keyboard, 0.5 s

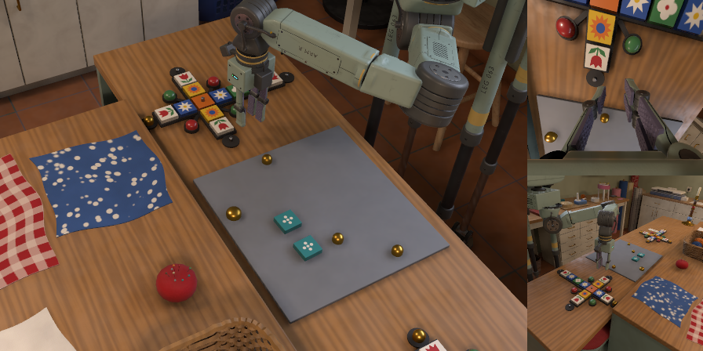R 18 989 1116, -1 100 0, 74 1 67, 30. Camera 1054, 4 73 69, 100 -5 0

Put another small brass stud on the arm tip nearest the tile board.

> d36 f10 s74 e5
